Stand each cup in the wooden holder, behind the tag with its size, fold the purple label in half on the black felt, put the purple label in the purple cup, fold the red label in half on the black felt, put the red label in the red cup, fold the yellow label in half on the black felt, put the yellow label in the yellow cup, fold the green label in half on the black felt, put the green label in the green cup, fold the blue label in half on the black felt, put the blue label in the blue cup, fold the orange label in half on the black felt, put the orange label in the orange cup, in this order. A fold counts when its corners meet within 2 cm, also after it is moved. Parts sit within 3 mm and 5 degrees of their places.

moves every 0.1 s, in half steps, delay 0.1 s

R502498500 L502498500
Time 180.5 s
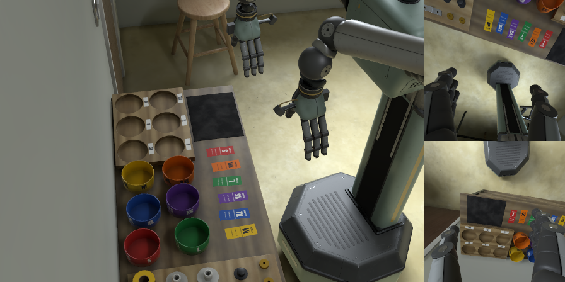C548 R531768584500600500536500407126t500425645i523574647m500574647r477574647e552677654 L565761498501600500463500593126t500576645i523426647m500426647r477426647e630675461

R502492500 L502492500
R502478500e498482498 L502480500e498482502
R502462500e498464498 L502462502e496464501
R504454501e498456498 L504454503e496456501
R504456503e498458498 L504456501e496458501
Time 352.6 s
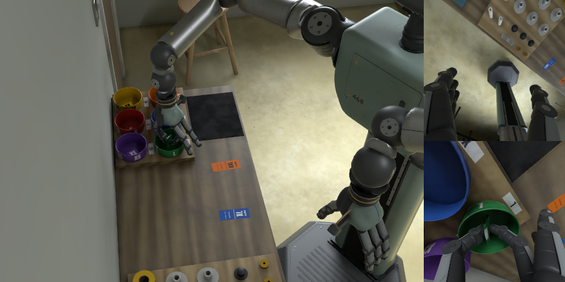C548 R474829550506598481589486457000t500480644i523586642m500497644r477578645e519727610 L578748411501600501435500576126t500576645i523426647m500426647r477426647e652663397

R504482499t500500501i500518486m500521502r500520487
R504478499t500498501m500521503r500516489
R504472499i500511491m500513501
R506468497r500506496
R508466497r500504497
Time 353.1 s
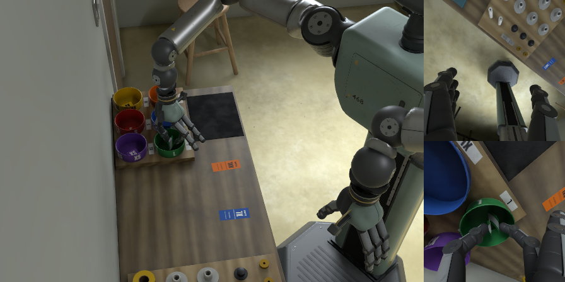C548 R475824550506598481589486457019t500480645i523599632m500517647r477598632e520725612 L578748411501600501435500576126t500576645i523426647m500426647r477426647e652663397

R508466497
R506470499
R504476501r500501499
R502486500r500502498
R502494498
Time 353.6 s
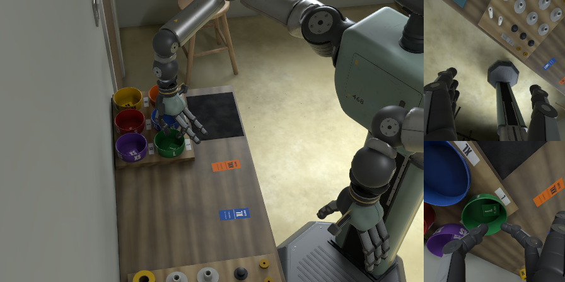C548 R476816549505598480589486457022t500480645i523602629m500519646r477601631e521723613 L578748411500600501435500576126t500576645i523426647m500426647r477426647e652663397

hold
Rr500503497
R504498501
R506498497t500498500m500502500
R517498480502498500500t500495500m500505500
R532498460502494502500t500491500m500508500
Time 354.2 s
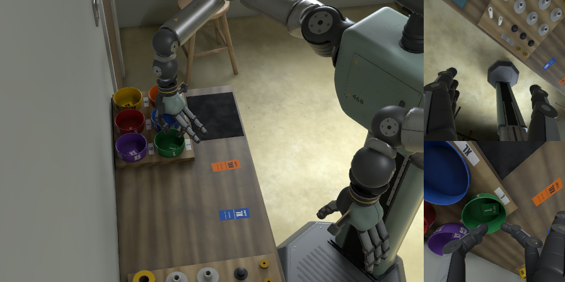C548 R476816549506598480589486457022t500479645i523602629m500519646r477601631e521723613 L578748411501600501435500576126t500576645i523426647m500426647r477426647e652663397

R547498440504486503500t500489500m500510500
R561502424508478503500t500488500m500512500
R564508414507474505500t500489500m500511500e460530452
R566514414507474505500e458534442
R564516416507476505500
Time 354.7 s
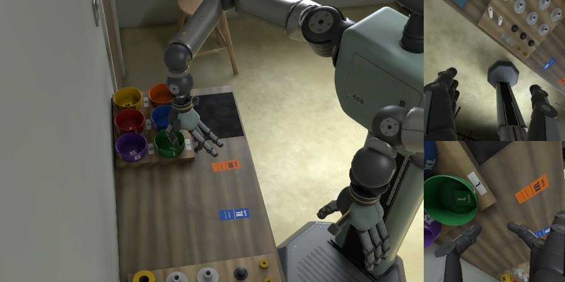C548 R489817532506599486595490471050t500466645i523602629m500533646r477601631e515728606 L578748411501600501435500576126t500576645i523426647m500426647r477426647e652663397

R568520415507474505500e454536421
R567520412507474505500e451522404
R567518412507474505500e450506392
R566518414508474503500e455500385
R566520416508474503500e461490373
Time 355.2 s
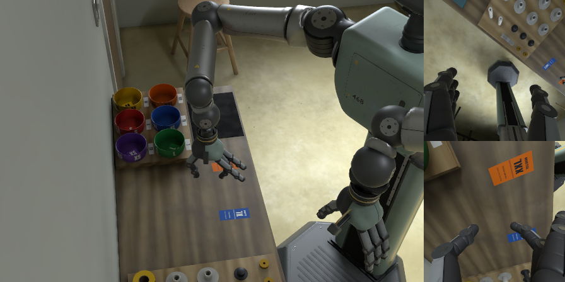C548 R506823509503600494600496494057t500462645i523602629m500537646r477601631e503735584 L578748411501600501435500576126t500576645i523426647m500426647r477426647e652663397

R561526422508478503500e469484373
R556530429506482503500e481480376
R546532446504490503500e491488402
R529528466e499496435
R514516484e500500470
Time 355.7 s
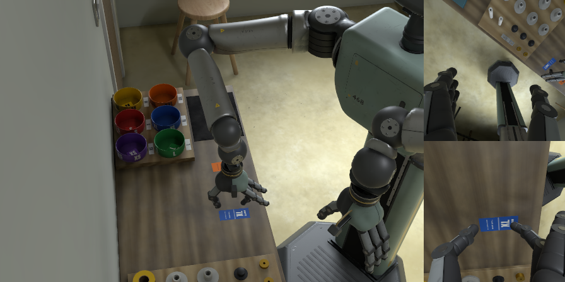C548 R521830490501600501599499512057t500462645i523602629m500537646r477601631e497731552 L578748411500600501435500576126t500576645i523426647m500426647r477426647e652663397

Re499496494
R502498502
hold
hold
R504502501498498500500
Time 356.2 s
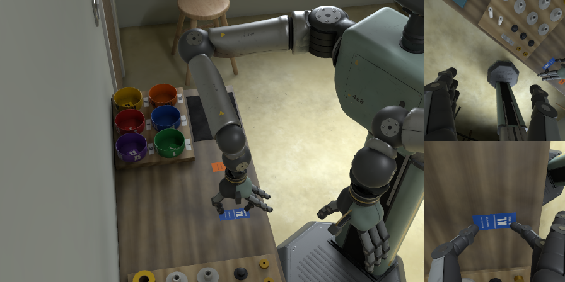C548 R523832488501600501599499512057t500462645i523602629m500537646r477601631e497731548 L578748411500600501435500576126t500576645i523426647m500426647r477426647e652663397

R506506501
R506510503
R504510503
R504510503
R504510501
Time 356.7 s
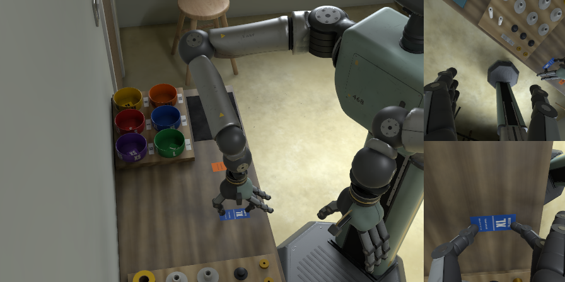C548 R523835488501600500599499513057t500462645i523602629m500537646r477601631e497732549 L578748411500600501435500576126t500576645i523426647m500426647r477426647e652663397

R502510500
R502498502t500499500
R502498502
hold
hold
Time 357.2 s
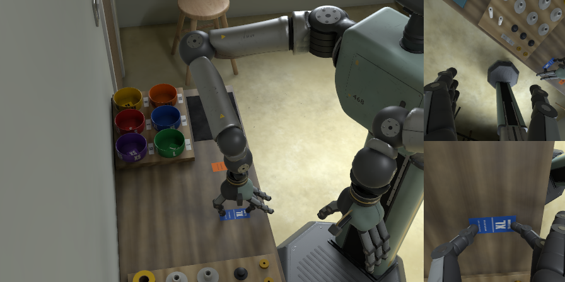C548 R524835488501600500599499513058t500461645i523602629m500537646r477601631e497733549 L578749411500600501435500576126t500576645i523426647m500426647r477426647e652663397

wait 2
R500502500t500499500
R500504500
R502504500500498498500
hold
Rt500499500
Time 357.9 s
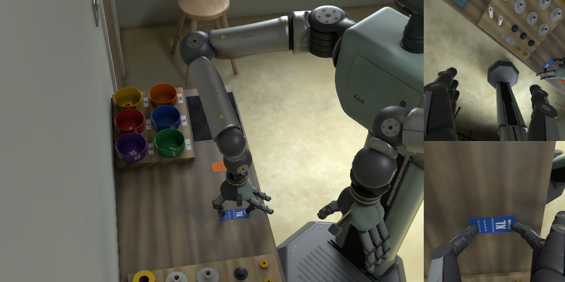C548 R523836488501600500599499513058t500461645i523602629m500537646r477601631e497733549 L579748411500600501435500576126t500576645i523426647m500426647r477426647e652663397

hold
Rt500501500m500498500r500502498
R501502504t500505500m500495500
R501502506
Rm500495500
Rt500505500m500495500
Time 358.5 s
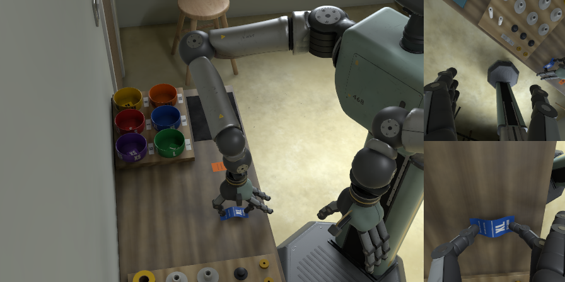C548 R523836488501600500599499514052t500464645i523602629m500533646r477600632e497733549 L578749411500600501435500576126t500576645i523426647m500426647r477426647e652663397

Rm500495500
Rt500505500m500495500
Rm500495500
Rt500504500m500495500
Rt500504500m500496500
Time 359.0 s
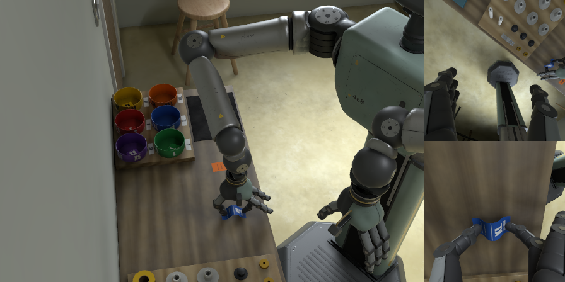C548 R523836488501600500599499514041t500468644i523602629m500526646r477600632e497733549 L578748411500600501435500576126t500576645i523426647m500426647r477426647e652663397

Rt500504500m500496500
Rt500504500m500496500
Rt500504500m500496500
Rt500504500m500496500
Rt500504500m500496500
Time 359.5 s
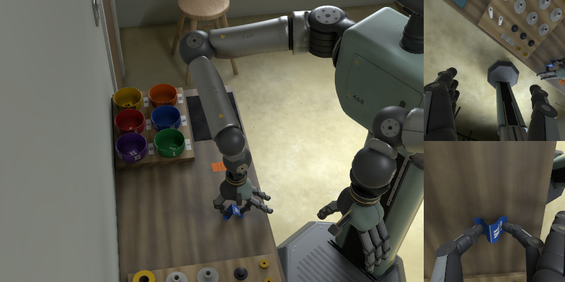C548 R523835488501600500599499514031t500471644i523602629m500520646r477600632e497733549 L578748411500600501435500576126t500576645i523426647m500426647r477426647e652663397

R502498502m500496500
R502492502t500504500m500496500
R502488502t500504500m500496500
R502488502m500496500
R502490500t500504500m500496500
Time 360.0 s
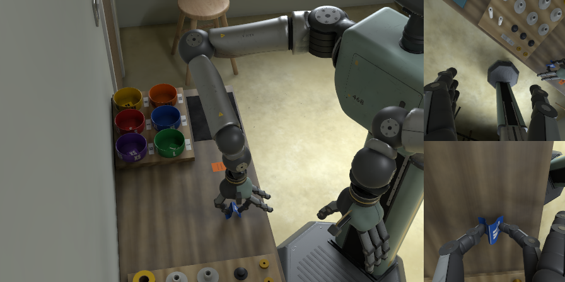C548 R523834488502600500599498514020t500476644i523602629m500515646r477600632e497732550 L578749411500600501435500576126t500576645i523426647m500426647r477426647e652663397

Rm500496500
Rt500504500m500496500
Rm500496500
Rt500504500m500495500
Rm500495500
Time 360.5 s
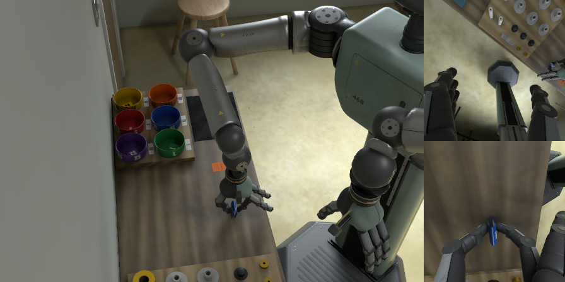C548 R523833488502600500599498514010t500481644i523602629m500509646r477600632e497731550 L578748411500600501435500576126t500576645i523426647m500426647r477426647e652663397

Rt500504500m500495500
Rt500504501m500495500
Rm500495500
Rt500504500
Rt500505500
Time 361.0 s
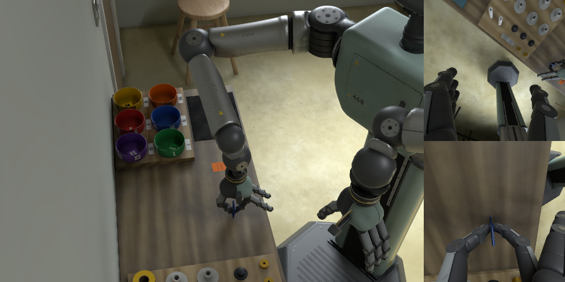C548 R523833488502600500599498514000t500485645i523602629m500503647r477600631e497731550 L578748411500600501435500576126t500576645i523426647m500426647r477426647e652663397

Rt500506499
R502498502t500506499
R503482508t500503499m500495498
R501462518t500506497i500499501m500489495r500501499
R500464546t500509496i500496504m500484493r500498502
R501480581t500511495i500492507m500483491r500494504
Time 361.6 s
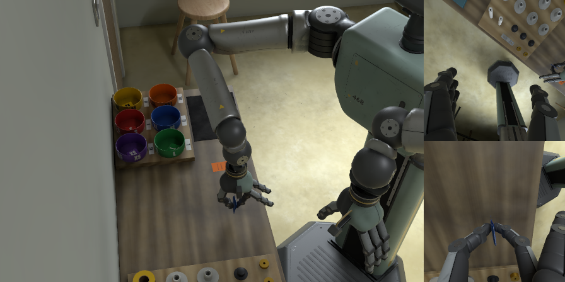C548 R523828491501600500599499514000t500487646i523602630m500504648r477600632e496730552 L578749411500600501435500576126t500576645i523426647m500426647r477426647e652663397

R502494605r500493505
R499498611i500493505r500494505
R499500611i500494504r500493504
R501502609i500495504r500493504
R501502609i500493504r500493504
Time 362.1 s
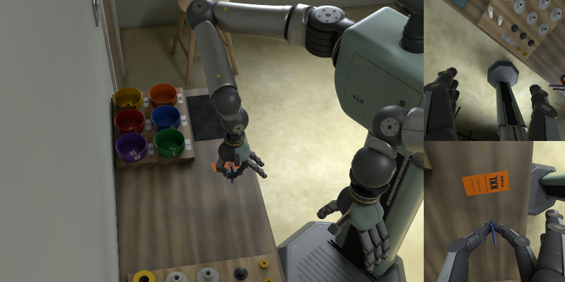C548 R523827522502600500599498514000t500486646i523591639m500503648r477588640e503727587 L578748411500600501435500576126t500576645i523426647m500426647r477426647e652663397

R501500609r500493504
R501500607r500493504
R501500609i500495502
R499500609501500492500i500495503r500496501
R497500607505500480500i500495502r500498501
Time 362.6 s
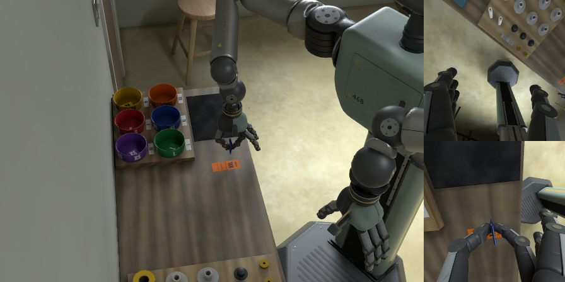C548 R523828549503600500599497514000t500486646i523583643m500503648r477580644e521725612 L578748411500600501435500576126t500576645i523426647m500426647r477426647e652663397

R497502609506500475500i500496502r500498501e570492552
R497502609504498472500e559498539
R497500607504498472500r500499500e541494526
R497500607506498475500e518480513
R498504605506498475500e500474500
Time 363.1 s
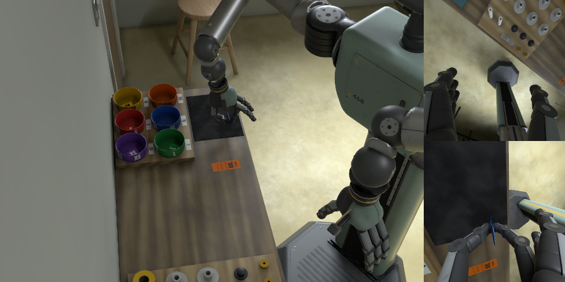C548 R522828581529596504595471514000t500487646i523578645m500503648r477577645e539721627 L578748411501600501435500576126t500576645i523426647m500426647r477426647e652663397

R497506594505498477500e485478490
R491512567504498482500e472482484
R485522538
R484524514500500498500
R486518502
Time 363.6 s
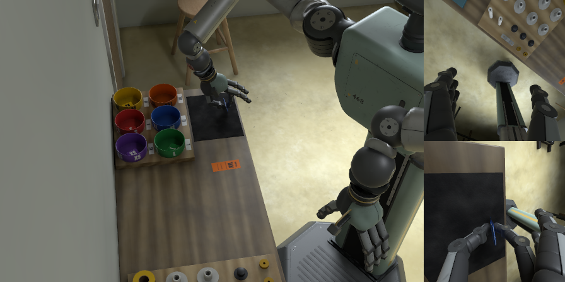C548 R519832597542591506590458514000t500487646i523578645m500503648r477577645e534718624 L578749411501600501435500576126t500576645i523426647m500426647r477426647e652663397

R492508499
hold
hold
hold
hold
hold
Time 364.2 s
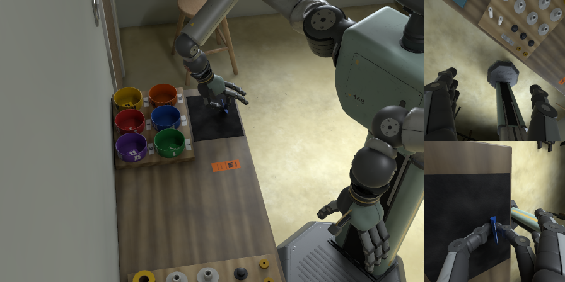C548 R518833597541591506590458514000t500488645i523578645m500504648r477577645e533719623 L578748411500600501435500576126t500576645i523426647m500426647r477426647e652663397

R504500499500498502500t500508497m500484492r500501500
R508500499t500499499i500508496m500497497r500509496
R508498499t500485500i500514492m500518499r500517491
R510496501502500500500t500479500i500522485m500529499r500518488
R508496501t500476500i500518487m500528500r500516488
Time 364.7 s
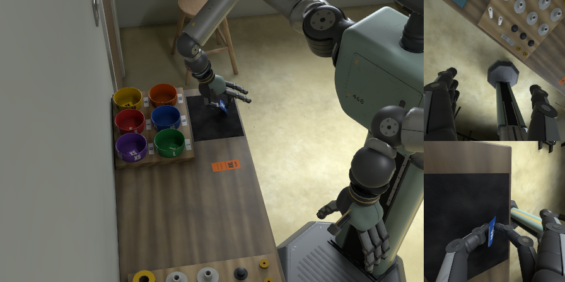C548 R518833597541591506590459515009t500484644i523588640m500511647r477590639e533718623 L578748411501600501435500576126t500576645i523426647m500426647r477426647e652663397

R506498499500500502500t500476501i500511492
R500498498499500510500t500477501i500505496r500508493
R494500497498500518500t500478501i500501499r500504496
R490504499495500520500t500480501r500504496
R486504498495500520500t500482501i500501499
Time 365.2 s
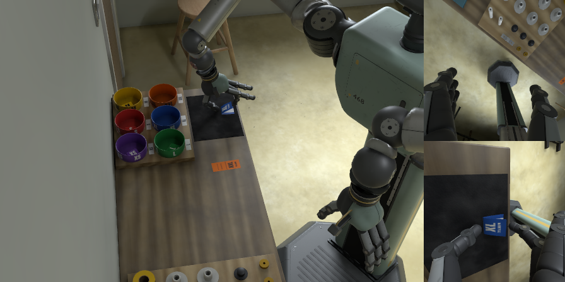C548 R519832597533594506593466515050t500466643i523601630m500534647r477600632e537716626 L578748411500600501435500576126t500576645i523426647m500426647r477426647e651663397

R478504495497500520500t500484502i500503497
R475502494497500520500
R475502494497500520500t500490502
R478502495497500520500t500495501
R484502496495500520500t500499501
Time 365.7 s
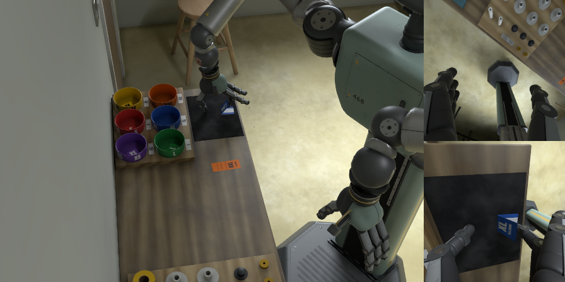C548 R512833596515599503597484516063t500453645i523600631m500534647r477599632e543713629 L578749411501600501435500576126t500576645i523426647m500426647r477426647e651663397

R492500499495500520500t500506500
R498496498498500514500t500511500
Rt500511500
R502498498
hold
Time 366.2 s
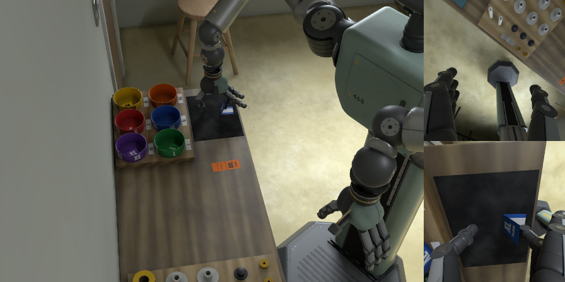C548 R510833596504600501599496516055t500461645i523600631m500534647r477599632e548711631 L578748411500600501435500576126t500576645i523426647m500426647r477426647e652663397

R506498501t500501499i500502498m500498500r500503497
R520492505500502498500t500504499m500495500e513498506
R537486507t500505500e527496510
R548484507500502498500t500505500m500495500
R550486507501502496500t500505500m500495500
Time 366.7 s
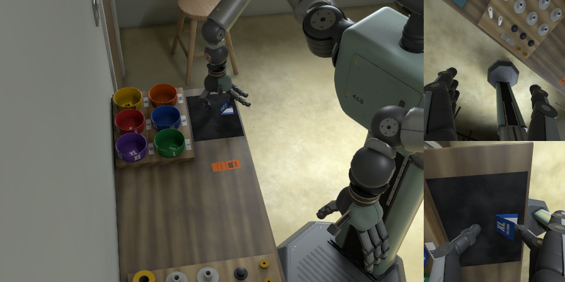C548 R516831597506600501599494515045t500467645i523600632m500530647r477598633e553709633 L578748411501600501435500576126t500576645i523426647m500426647r477426647e652663397

R542500506501502496500t500505500m500495500r500504496
R530514502499502496500t500501500m500499500
R516518502t500504499i500502498m500494499r500503497
R506516501t500501500i500503497m500499500r500504496
R502512500t500502500m500498500
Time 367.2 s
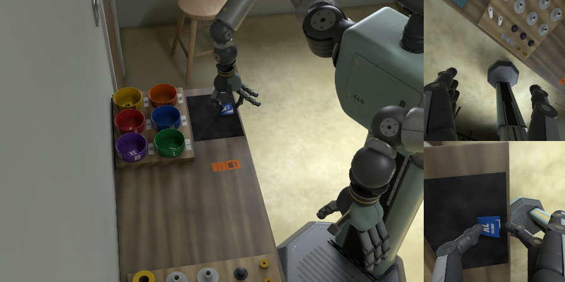C548 R522834598509600501599491514035t500471645i523599632m500524646r477598633e554708633 L578748411501600501435500576126t500576645i523426647m500426647r477426647e651663397

R502508498t500505499i500502498m500494498r500503497
Rt500501501i500504496m500501500r500504496
Rt500500501i500504496
R506498501500500498500i500504496r500504497
R506492501t500499502
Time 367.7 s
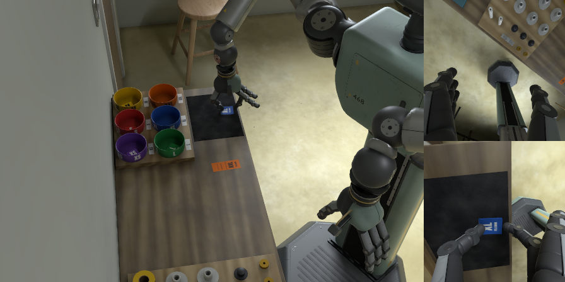C548 R522834598507600501599493514032t500474644i523599633m500524646r477597634e554709633 L578749411500600501435500576126t500576645i523426647m500426647r477426647e651663397

R502488500
R500484498t500500501r500504496
R502488498t500500499i500504496
Rr500504497
Rr500503498
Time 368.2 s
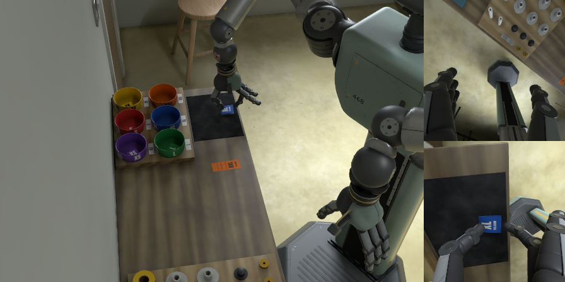C548 R522832598508600501599492514033t500473645i523598633m500525646r477600632e555708633 L578748411500600501435500576126t500576645i523426647m500426647r477426647e652663397

Ri500506494r500503497
hold
R502498500r500502498
Ri500504496
R508504499
R512510500502502502500
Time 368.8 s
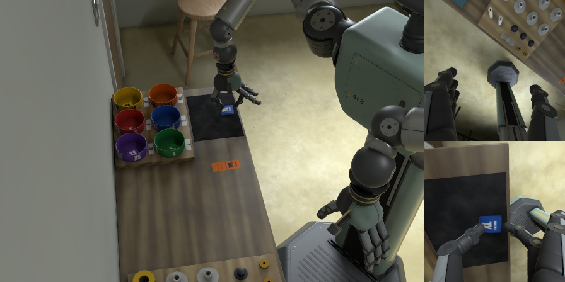C548 R522832598508600501599492514034t500473645i523599632m500525646r477600631e555708633 L578748411501600501435500576126t500576645i523426647m500426647r477426647e652663397

R510510499
R506504499500502500500
R504502499i500504496
R504502501
R512504502499500504500
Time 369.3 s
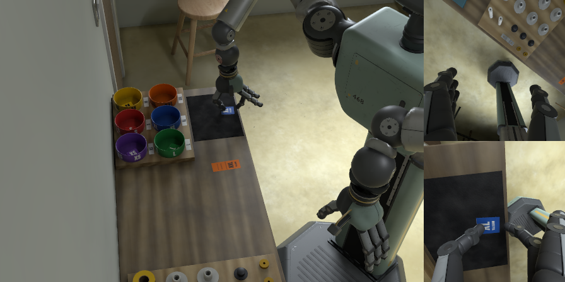C548 R524834598508600501599492512034t500473645i523598633m500525646r477601631e554708633 L578748411500600501435500576126t500576645i523426647m500426647r477426647e652663397

R522506503499500508500
R534506505499500510500i500504496
R541506508498500514500t500502501
R543508508498500518500
R541510508497500522500
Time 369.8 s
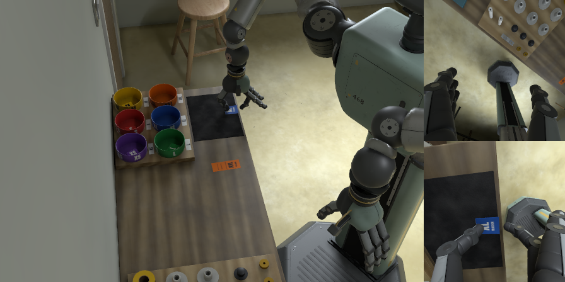C548 R528835598499600500599501512035t500471645i523598633m500525646r477601631e561705635 L578749411501600501435500576126t500576645i523426647m500426647r477426647e652663397

R534512505497500524500t500504500i500504496
R524512503497500524500i500506494
R518510502497500524500t500506499
R514510504497500524500
R510508503497500522500t500506499i500504496
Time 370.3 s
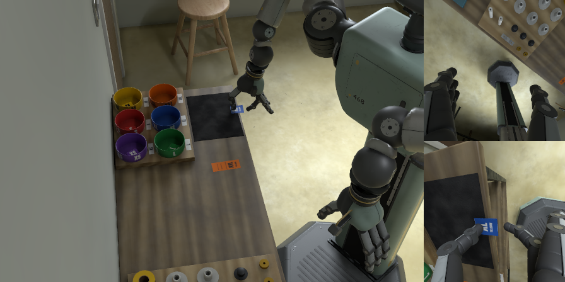C548 R535837599474596497596526512036t500471645i523599632m500525646r477601631e581704637 L578749411500600501435500576126t500576645i523426647m500426647r477426647e651663397

R508506503497500520500t500506499
R506504501
R506502501499500504500
hold
Ri500504496
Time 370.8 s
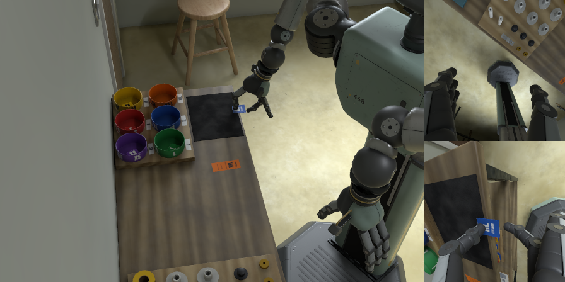C548 R535838599463593495592538511033t500474645i523599633m500525646r477601631e588707638 L578748411500600501435500576126t500576645i523426647m500426647r477426647e651663397

R504502501
Rt500504500m500499501r500502498
R502502502500500498500t500501500m500496500
Rm500495500e476498499
Rm500495500r500502498
R500502500502500498500t500500499m500495500e470494500
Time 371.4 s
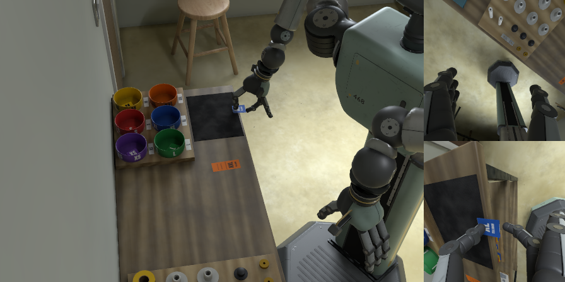C548 R535838599463593495592537511029t500475645i523598633m500521647r477601631e586706638 L579748411500600501435500576126t500576645i523426647m500426647r477426647e651663397

Rt500500501m500495500
R498502500500500498500t500499500m500495500
R498500500501500496500m500495500
R498500500501500494500m500495500
R498500500501500492500m500495500
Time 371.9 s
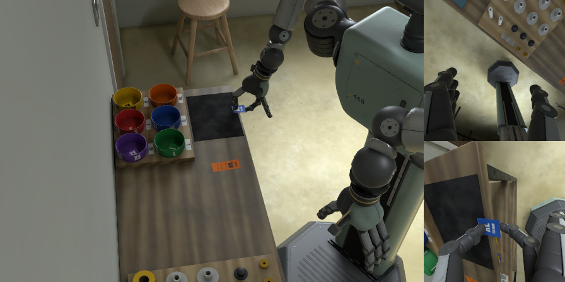C548 R535838599464593496593536512022t500475644i523598633m500515647r477600631e582705638 L578749411500600501435500576126t500576645i523426647m500426647r477426647e651663397

R500498500501500490500m500495500
R500498500501500490500m500495500
R498498498502500488500m500494500
R500498500501500490500m500494500
R500500500499500492500m500494500
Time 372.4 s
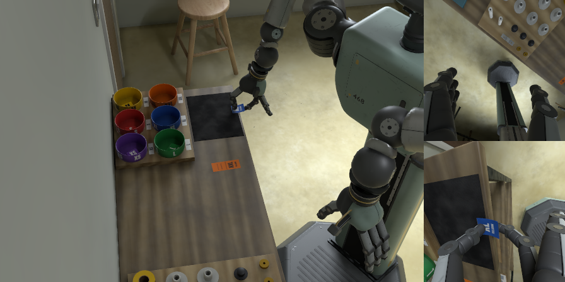C548 R534837599472596497595528512015t500474644i523598633m500507647r477600631e576703637 L578748411500600501435500576126t500576645i523426647m500426647r477426647e651663397

R500498500501500492500
R500498500501500492500t500503500i500504497m500495497r500502498
R500496500t500507499i500501499m500491495r500499501
R502494500501500496500t500509498i500497503m500489494r500495504
R502490500i500494505r500493505
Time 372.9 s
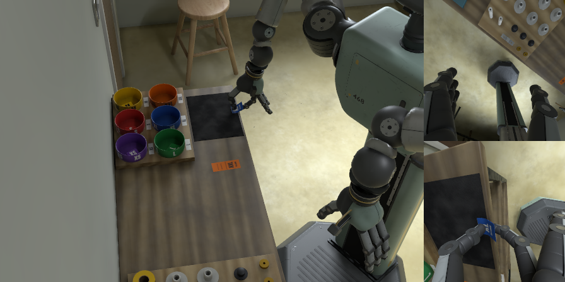C548 R533836599478598498597522512002t500477644i523599632m500497644r477599632e572701636 L578748411501600501435500576126t500576645i523426647m500426647r477426647e651663397

R504486501500500498500t500506498i500494505m500494497r500493505
Ri500494505r500493505
Ri500495504r500493504
R502498500i500496503r500493504
Rr500494503
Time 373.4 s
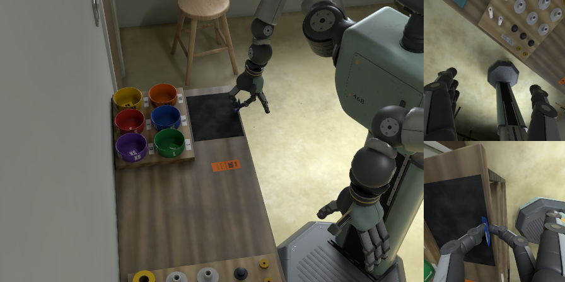C548 R534834599479598498597521512000t500479644i523592638m500496643r477589640e572699636 L578748411500600501435500576126t500576645i523426647m500426647r477426647e651663397

R500494498500500498500r500494503
R496476497498502498500r500494503
R487456494497508495500r500494503
R461448487495514491500e491478493
R433448477491520489500
